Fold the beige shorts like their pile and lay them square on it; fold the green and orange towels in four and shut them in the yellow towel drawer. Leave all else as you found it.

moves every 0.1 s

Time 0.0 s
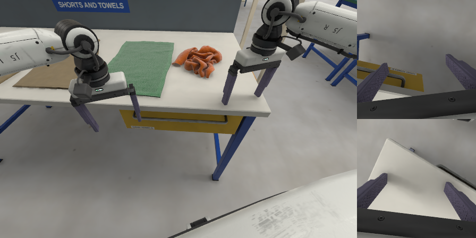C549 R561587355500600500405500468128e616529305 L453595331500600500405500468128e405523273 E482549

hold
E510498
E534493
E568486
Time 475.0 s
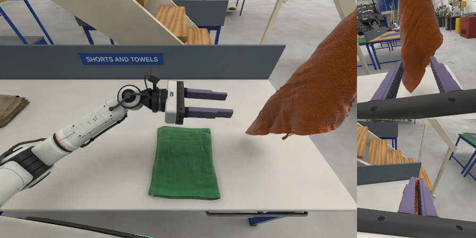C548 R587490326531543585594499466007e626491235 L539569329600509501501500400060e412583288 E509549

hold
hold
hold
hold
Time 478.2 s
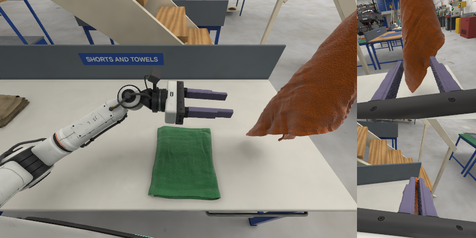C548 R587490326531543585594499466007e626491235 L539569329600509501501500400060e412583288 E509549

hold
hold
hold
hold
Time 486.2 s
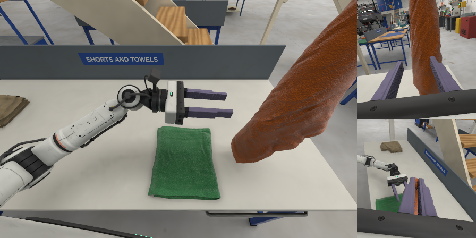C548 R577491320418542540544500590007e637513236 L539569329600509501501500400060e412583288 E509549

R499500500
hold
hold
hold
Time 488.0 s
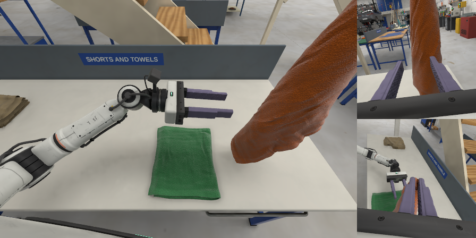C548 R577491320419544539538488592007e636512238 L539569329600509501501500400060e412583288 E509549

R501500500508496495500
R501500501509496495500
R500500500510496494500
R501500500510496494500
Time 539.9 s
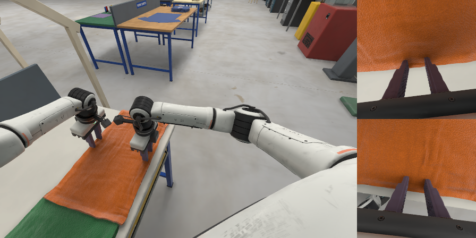C545 R471636334490599503525500597035e552573321 L409635349475597507475500403036e420551273 E476546

R500502500 L500502500
R500503500 L499503500
R499504500 L499503500
R499504500 L499503500
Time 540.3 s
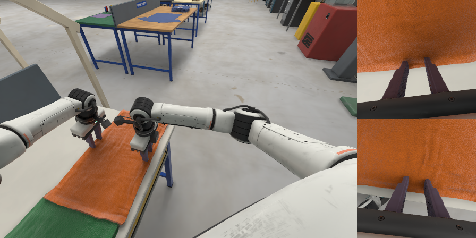C545 R470637334490599503525500597035e551573321 L409636350475597507475500403036e421551273 E476546

R500504500 L499503500
R500504500500500500497 L500502500500500500495
L500502500
R500503500500500500497
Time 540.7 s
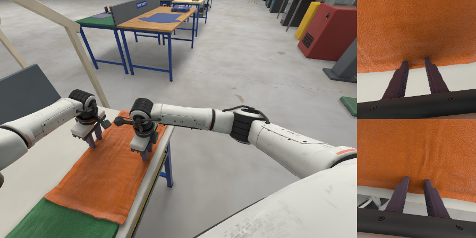C545 R470638334490599503525500597032e551574321 L409637350475597507475500403036e421552273 E476546

L499503501
hold
R501504500
R501504500500500500495 L500503500500500500496
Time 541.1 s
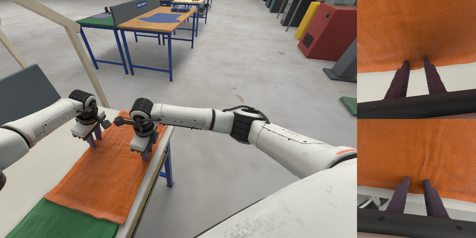C545 R470638334490599503525500597032e551574321 L409637350475597507475500403031e421552273 E476546

hold
hold
L499503500
R501504500499500499495 L499503500500500500495
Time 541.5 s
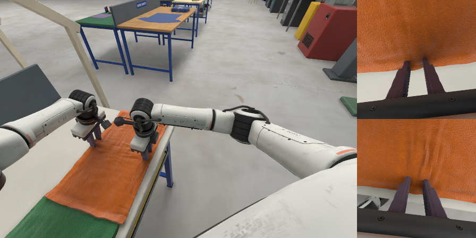C545 R470638334490599503525500597023e551574321 L409637350475596507475500403023e421552273 E476546

hold
R500504500500500500500
hold
R501504500500500500495 L500503500499500499495
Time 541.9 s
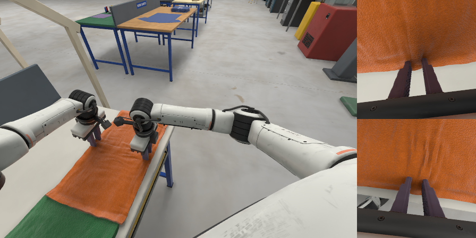C545 R470637334490599503525500597019e551574321 L408637350475596507475500403019e421552273 E476546

L500504500
L500504500500500500500
hold
R501504501500501499495 L500503500500500500494
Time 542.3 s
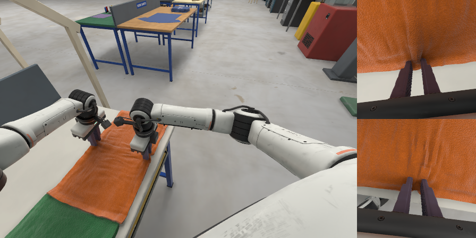C545 R470638334490599503525500597014e551574321 L409637350475597507475500403014e422552273 E476546

hold
R501504500500500500500 L500504499
hold
R501504500499500500493 L500504499499500500493
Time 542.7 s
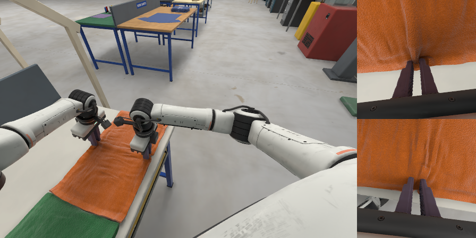C545 R470638334489599503525500597006e551574321 L409637350475596507475500403008e421552273 E476546

R501504500499500499493 L500504499499500500493
L499505499
hold
R501504501500500500500 L499504499
hold
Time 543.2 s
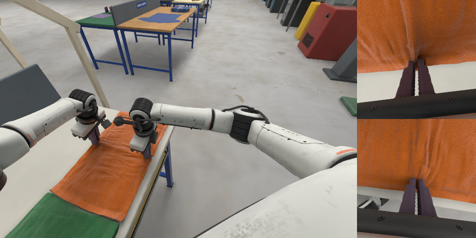C545 R470638334490599503525500597006e551574321 L409637350475596507475500403007e422552273 E476546

hold
hold
L500504499
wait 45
R501500501 L499500500
R502494502 L500495501
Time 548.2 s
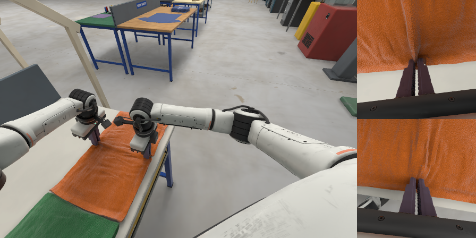C545 R470637334490599503525500597005e551573321 L409636350475596507475500403006e422552273 E476546

R502488503 L500489502500500500490
R501483503 L500483502
R501481503 L500481503
R500482502 L500483503
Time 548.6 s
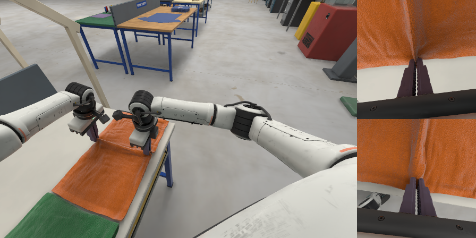C545 R471631335490599503525500597005e552571322 L409630351475597507475500403004e420548273 E476546

R501485502 L500485502
R501488502 L500488502
R500494501 L500494501
R500498500
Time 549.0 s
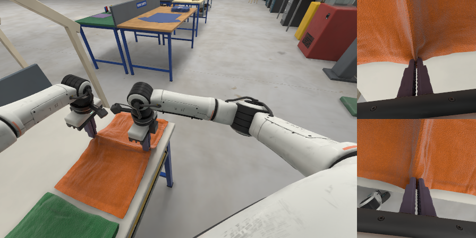C545 R471626336490599503525500597005e552568323 L409625352475597507475500403004e420546274 E476546

hold
L500500500
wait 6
R500494501 L500494501501500499500
R501487502501500500500 L501487502502500499500
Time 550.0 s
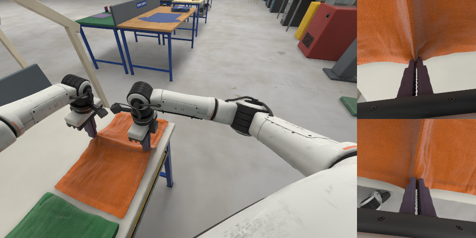C545 R471625336490599502525500597005e551568323 L409624352475597507475501403004e419545273 E476546

R501483503502500499500 L501483503502500499500
R501482503 L501483503502500499500
R501481504501501499500 L501481503503500499500
R501479504502501500500 L501479503503500498500
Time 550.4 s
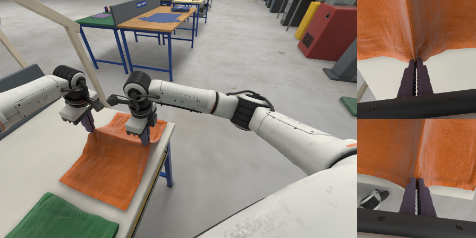C545 R471617337491599505526498597005e551564325 L410616353476597511475505403004e416541272 E476546

R501477503 L501477504503500498500
R502474504502500499500 L502475505503500498500
R502472505 L502473505504500499500
R501471505502500499500e499476507 L501471506505501498500
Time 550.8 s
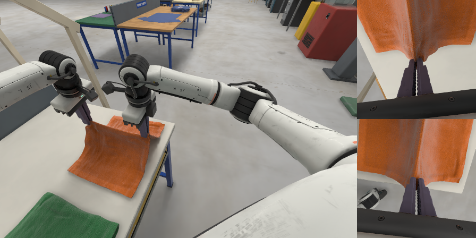C545 R472606339491599508526495596005e550559327 L410606355479596516475510404004e412536270 E476546

R501470505503501499500e501467509 L502470506505501498500
R502469505503501499500e500468507 L502470507505500498500
R502470505502501499500e500470505 L502470507506500498500
R502471506502500499500e500470504 L502471507507501498500
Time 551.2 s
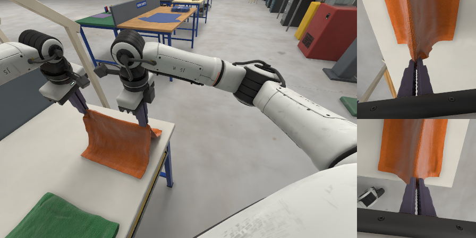C545 R472593341493599512527491596005e550545330 L411593358482595524474519405004e409530268 E476546

R502472505503500499500e501471503 L501472507506501498500
R501473504503501499500e500472502 L502473506506501498500
R501475504502501499500e500473500 L502475506505501499500e495493495
R501477504502501499500e500474499 L501477506505501499500e497492498
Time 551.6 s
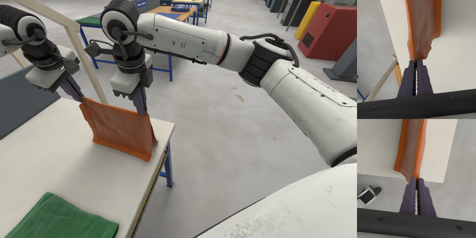C545 R473581343494599516528486595005e550533331 L412580361484593532473528408004e406526266 E476546

R501480504502500499500e500482499 L501481505504500499500e498491496
R501482504502500500500e499488499 L501482505504500499500
R501483502502500500495e501484498 L501483504504501499500
R501485502e501482498 L501485504504501499500
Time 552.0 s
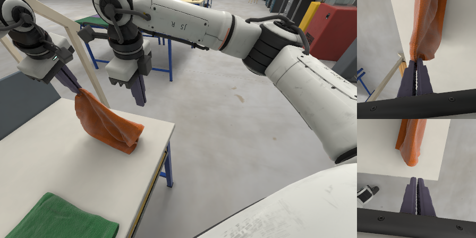C545 R474572345495598519528483595004e550525330 L412572363486592538473533410004e406522265 E476546

R500491502501501499500e500488498 L501491502502500499500
hold
R500501500500500500500
hold
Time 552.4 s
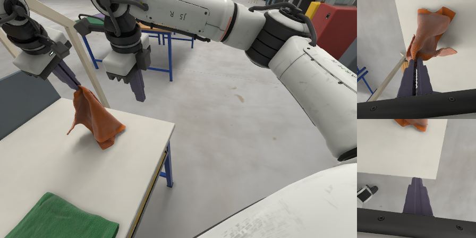C546 R474570345495598520528482594000e550522330 L413570363487591539474535410004e406521264 E476546

hold
R500500500
hold
hold
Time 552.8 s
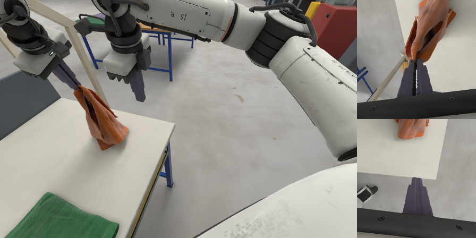C545 R474570345495598520528482594000e550522330 L413570363487591539474535410004e406521264 E476546

hold
hold
hold
hold
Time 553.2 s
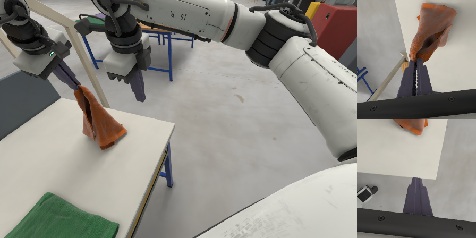C545 R474570345495598520528482594000e550522330 L413570363487591539474535410004e406521264 E476546

hold
hold
hold
hold
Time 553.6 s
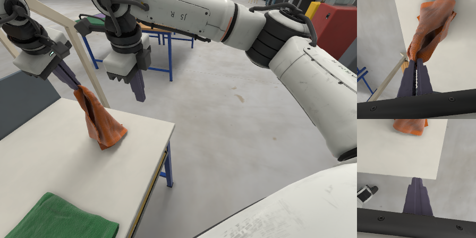C545 R474570345495598520528482594000e550522330 L413570363487591539474535410004e406521264 E476546

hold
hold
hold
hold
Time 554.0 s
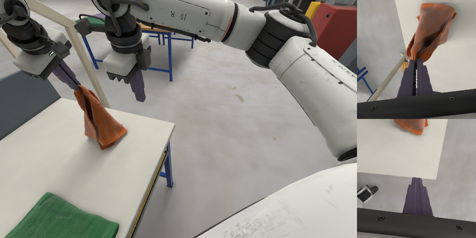C545 R474570345495598520528482594000e550522330 L413570363487591539474535410004e406521264 E476546

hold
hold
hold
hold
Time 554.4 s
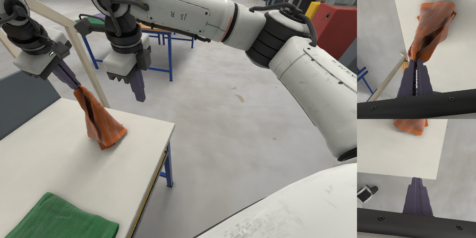C545 R474570345495598520528482594000e550522330 L413570363487591539474535410004e406521264 E476546

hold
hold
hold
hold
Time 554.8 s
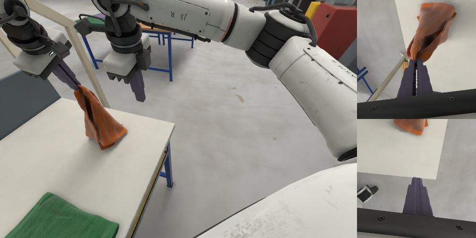C545 R474570345495598520528482594000e550522330 L413570363487591539474535410004e406521264 E476546

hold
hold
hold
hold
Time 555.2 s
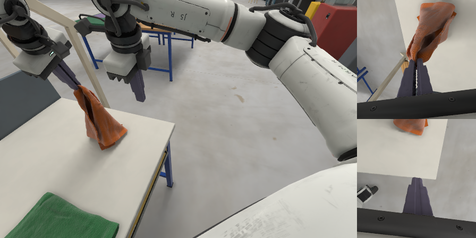C545 R474570345495598520528482594000e550522330 L413570363487591539474535410004e406521264 E476546

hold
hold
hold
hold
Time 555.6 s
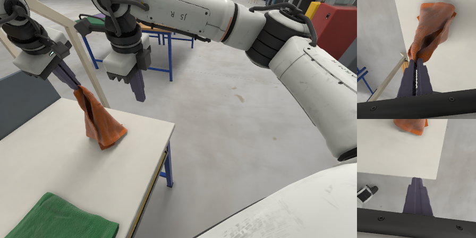C545 R474570345495598520528482594000e550522330 L413570363487591539474535410004e406521264 E476546

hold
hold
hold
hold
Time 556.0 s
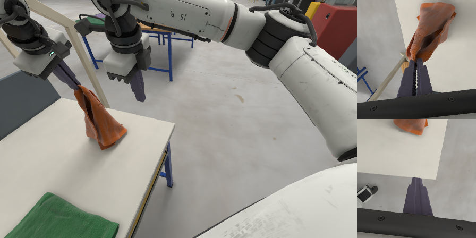C545 R474570345495598520528482594000e550522330 L413570363487591539474535410004e406521264 E476546

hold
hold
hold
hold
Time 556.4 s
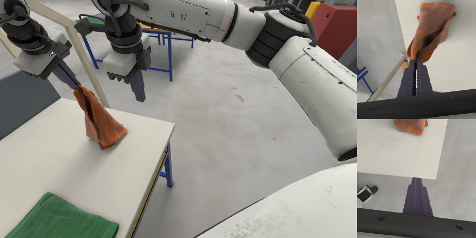C545 R474570345495598520528482594000e550522330 L413570363487591539474535410004e406521264 E476546

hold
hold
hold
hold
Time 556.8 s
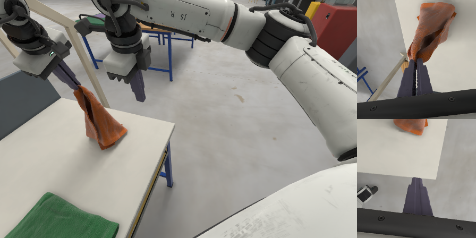C545 R474570345495598520528482594000e550522330 L413570363487591539474535410004e406521264 E476546

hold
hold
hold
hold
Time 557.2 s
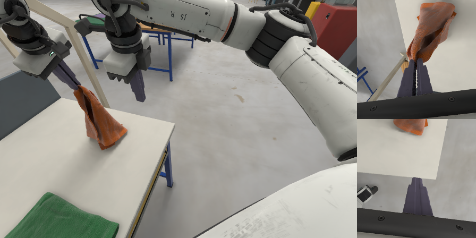C545 R474570345495598520528482594000e550522330 L413570363487591539474535410004e406521264 E476546

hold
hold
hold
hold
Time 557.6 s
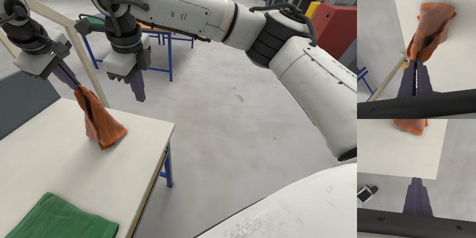C545 R474570345495598520528482594000e550522330 L413570363487591539474535410004e406521264 E476546

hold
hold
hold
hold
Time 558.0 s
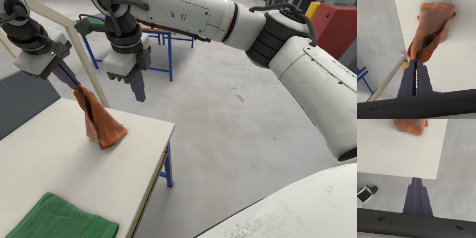C545 R474570345495598520528482594000e550522330 L413570363487591539474535410004e406521264 E476546

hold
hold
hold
R497508500500500501510 L500502500
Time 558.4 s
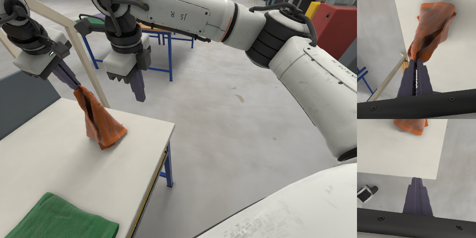C545 R474570345495598520528482594000e550522330 L413570363487591539474535410004e406521264 E476546

R495516499499500503500 L499505499
R493521499499500504500 L499508499
R492523500499500505515 L499508499
R491527499499499505500 L499509499
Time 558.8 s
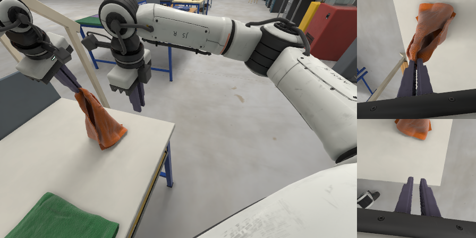C545 R470580345489598518529486595015e551527331 L412573363487591539474535410004e405523264 E476546

R491530499498499506508 L499510499
R489533498498499507500 L498511499
R489535499498500507508 L498512498
R489535499498500507500 L498512498
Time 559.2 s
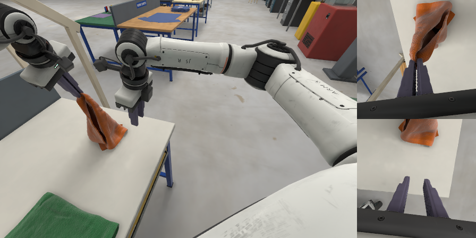C545 R466595344480597515529492595031e554536331 L412579362487591539474535410004e403525263 E476546

R488534499498499507506 L499512499
R489533499499499507500 L499511499
R490531499499499507505 L499510499
R491528498499500506500 L499509499
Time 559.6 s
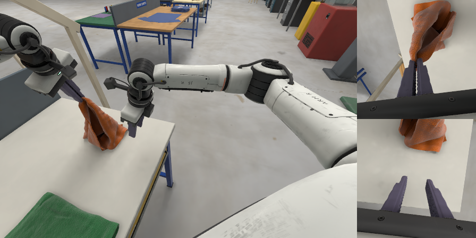C545 R461609344470595512529497596042e556546331 L411583362487591539474535410004e402527263 E476546

R492524499499500505504 L499509499
R493521499499500504500 L499508499
R494517500499500504500 L499506499
R496510500
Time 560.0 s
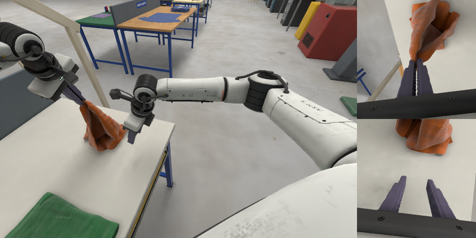C545 R458617343464593511529500596046e557552330 L411586361487591539474535410004e401529262 E476546

hold
L500500500
hold
hold
hold
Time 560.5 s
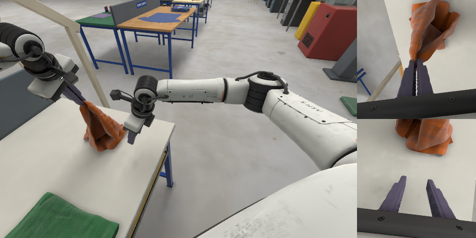C545 R458617343464593511529500596046e557553329 L411586361487591539474535410004e401529262 E476546

hold
hold
hold
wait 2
R496502503499500499500 L495502501
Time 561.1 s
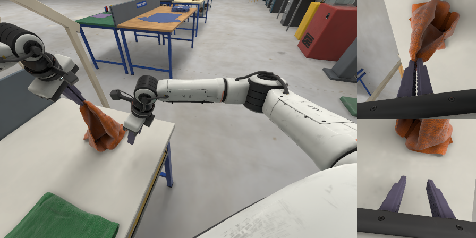C545 R458618343464593511529500596046e557553329 L410586361487591539474535410004e401529262 E476546

R490503506499500497500 L488504502
R486503508499499496500 L483506502
R484503509499499495500 L481506503
R482504511499500495500 L479506503
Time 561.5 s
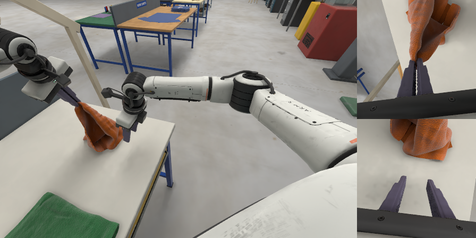C545 R452619347470595509528500596046e547552328 L403589362487591539474535410004e400531262 E476546

R480504512498501495500 L477506503
R481504512499500495500 L477507503
R483504511499500495500 L480507503
R486503510499500496500 L484505503
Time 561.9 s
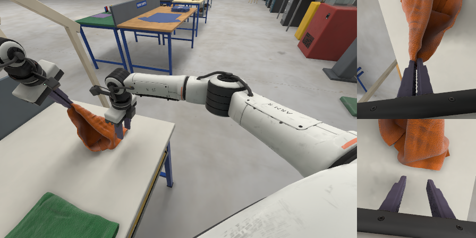C545 R444621352478597506528501596046e531550324 L394592363487591539474535410004e400533262 E476546

R489502507500500497500 L487503503
R494501504 L492502502
hold
R500500501500501500500
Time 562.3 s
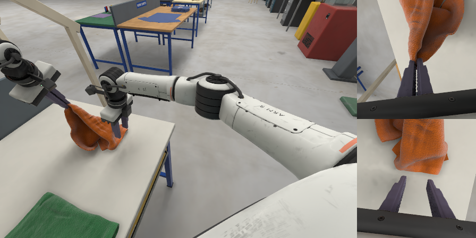C545 R442621353480598506528500596046e524549321 L391593364487591539474535410004e401533262 E476546

hold
R500500500500500500500
hold
hold
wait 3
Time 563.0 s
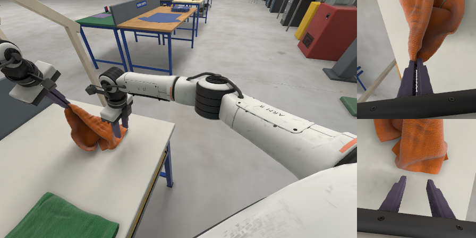C545 R442621353480598506528500596046e524549321 L391593364487591539474535410004e401533262 E476546

R497502498500500501500 L495504499501499502500
R495504496501500503497 L489509498502499503500
R492506495502500504500 L485513496503498504500
R491506495502500505500 L482515496503498505500
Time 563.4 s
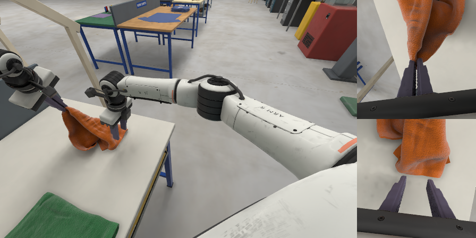C545 R439623352476597508529499596046e526551321 L386597363481589541474536410004e399535260 E476546

R491507493501500506500 L481516496503498506500
R492507493501500506500 L480515496503498506500
R492506494501500505500 L484513496502498505500
R493504495501500504500 L487510497502498504500
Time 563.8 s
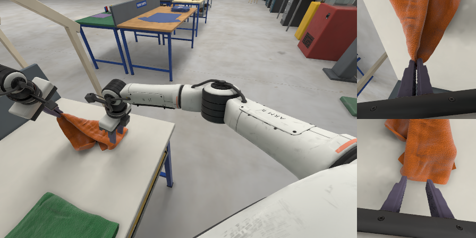C545 R435626349468594509529500596043e529554322 L379603361473586544473537411004e396538257 E476546

R497503498 L492505499
R499501500
hold
hold
R495501502500500498500
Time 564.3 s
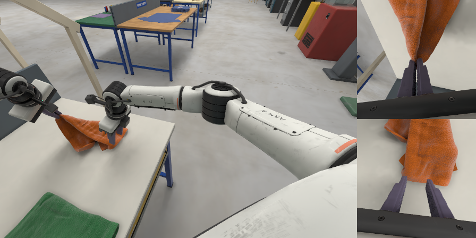C545 R435626349467594510529500596043e529555322 L377604361471585544474537411004e395539256 E476546

R491502503499500497500
R489504503499500496500
R490507503499500495500 L500500500
R493511501
